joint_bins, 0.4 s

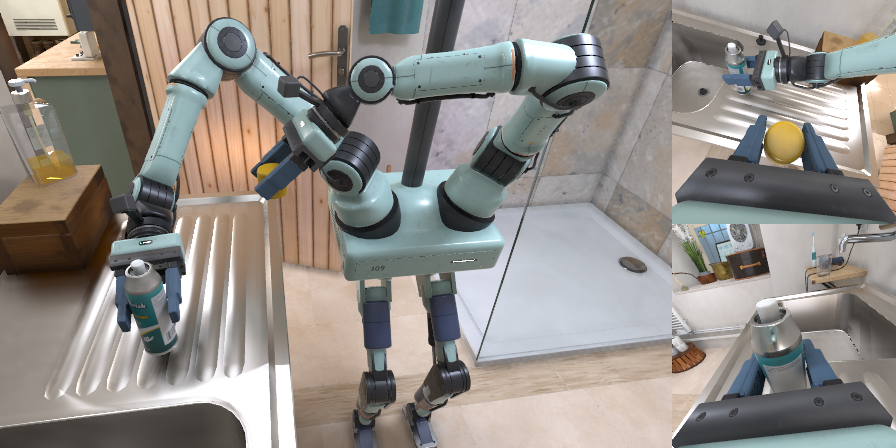R joints -55 -26 -106 113 78 46 37, 301 -516 99, 96 13 -25, 13 -99 0, 52. L joints -33 41 55 98 116 -36 28, 135 -353 204, 7 -75 -66, -99 -10 0, 48. Torso joints 268. Camera 739 -340 529, -81 14 -56, 16 99 2

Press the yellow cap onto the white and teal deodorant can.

173 138 151 174 147 143 91 113 122 159 127 85 130 116 95 103 128
